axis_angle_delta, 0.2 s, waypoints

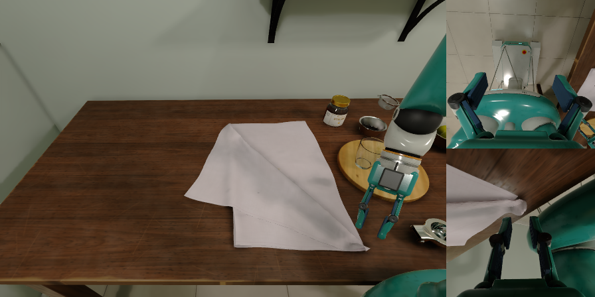R 50 -358 64, 25 53 -81, -74 64 19, 28. L 437 -36 232, 0 0 -100, 0 -100 0, 96. Camera 357 -134 506, 1 -72 -69, -100 0 -1

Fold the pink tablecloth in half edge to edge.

right position: 1.3 -0.4 0.6; rotation: -0.53 -0.32 0.79 2.5
left position: 0.0 0.0 0.0
